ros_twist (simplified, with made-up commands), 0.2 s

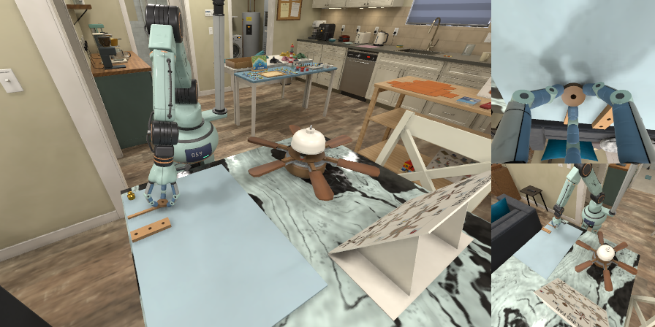R 406 -267 26, 6 -25 -97, 94 -30 13, 34, tips 0 -25 146, 22 12 146, -21 12 146. Base. Camera 1037 -311 574, -70 43 -57, 53 85 0

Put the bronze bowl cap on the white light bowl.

twist: {linear: {x: -0.002, y: 0.001, z: 0.004}, angular: {x: 0.00, y: 0.00, z: 0.00}}
gripper: {position: 0.019}
thumb: {thumb_x: 0.000, thumb_y: 0.000, thumb_z: 0.000}
index: {index_x: 0.000, index_y: 0.000, index_z: 0.000}
middle: {middle_x: -0.004, middle_y: 0.003, middle_z: 0.006}
cmd_vel: {linear: {x: 0.000, y: 0.000}, angular: {z: 0.00}}
